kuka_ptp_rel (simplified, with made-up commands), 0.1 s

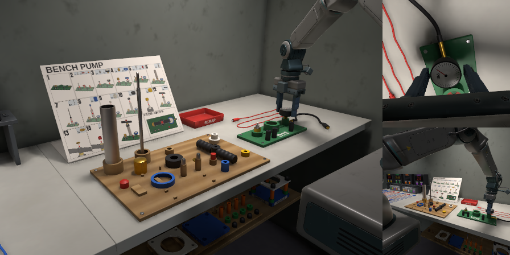R joints 37 58 12 72 -13 51 -108, 606 -321 60, 0 0 -100, -100 8 0, 62. Torso joints 542. Base. Camera -61 591 386, 77 -54 -34, -58 -81 0

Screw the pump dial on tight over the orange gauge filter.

PTP_REL {A1 -0.03, A2 0.09, A3 0.01, A4 -0.17, A5 -0.04, A6 0.10, A7 -0.13}
